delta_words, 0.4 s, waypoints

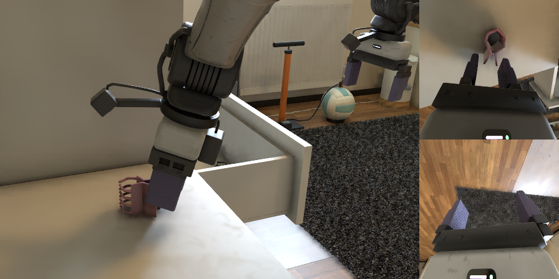R 348 287 999, -10 99 0, -68 -7 73, 94. L -44 303 562, -25 97 3, 12 0 99, 40. Camera 514, 1 38 92, 100 -4 0

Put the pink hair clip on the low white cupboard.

R right 0 L right 4 up 17 near 1 open 30
